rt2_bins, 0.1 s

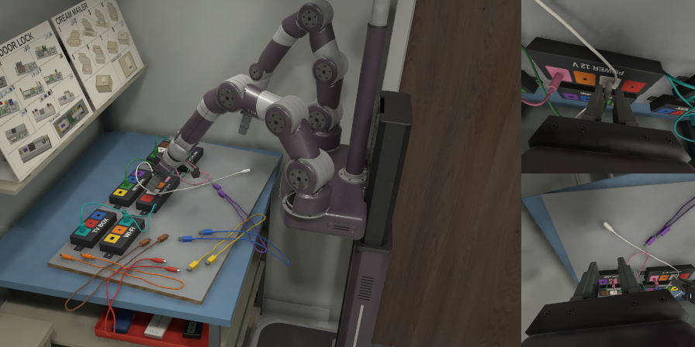R 334 -259 190, 22 0 -98, -3 100 -1, 36. L 574 6 74, 54 -5 -84, 9 100 0, 21. Base. Camera -18 1512 1074, 14 -85 -51, -98 -19 6

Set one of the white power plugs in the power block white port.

0 127 129 121 128 133 141 159 124 129 135 129 128 128 197 128 128 128
